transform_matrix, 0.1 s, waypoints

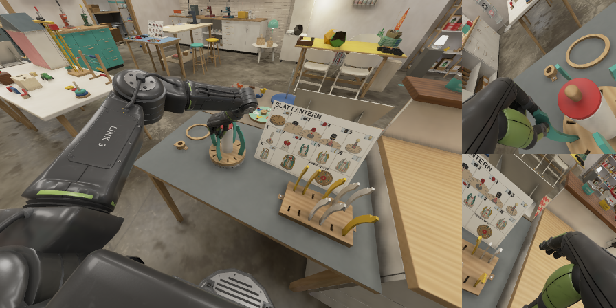R 351 -342 1196, 1 0 -100, 97 -25 1, 96, tips 15 -12 123, 21 106 124, 4 106 125, -13 107 122, -28 104 102. L 584 227 986, 0 6 -100, -13 -99 -6, 0, tips 15 -39 124, 16 -54 126, 6 -45 63, -10 -43 56, -22 -42 51. Base. Head 17 46. Camera 100 22 1409, 66 21 -72, 30 -96 0
right matrix: 0.253 0.967 0.007 0.351 0.967 -0.253 -0.003 -0.342 -0.001 0.007 -1.000 1.196; gripper: 0.096; thumb: 0.015 -0.012 0.123; index: 0.021 0.106 0.124; middle: 0.004 0.106 0.125; ring: -0.013 0.107 0.122; little: -0.028 0.104 0.102
left matrix: 0.992 -0.129 -0.003 0.584 -0.128 -0.990 0.064 0.227 -0.011 -0.063 -0.998 0.986; gripper: 0.000; thumb: 0.015 -0.039 0.124; index: 0.016 -0.054 0.126; middle: 0.006 -0.045 0.063; ring: -0.010 -0.043 0.056; little: -0.022 -0.042 0.051
base: 0.000 0.000 0.000
head: 0.300 0.799

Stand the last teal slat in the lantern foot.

right matrix: 0.253 0.968 0.002 0.351 0.968 -0.253 0.001 -0.342 0.001 0.002 -1.000 1.196
left matrix: 0.992 -0.129 -0.009 0.584 -0.129 -0.990 0.060 0.226 -0.017 -0.058 -0.998 0.986; thumb: 0.015 -0.037 0.124; index: 0.016 -0.056 0.126; middle: 0.006 -0.044 0.063; ring: -0.011 -0.042 0.056
head: 0.298 0.799
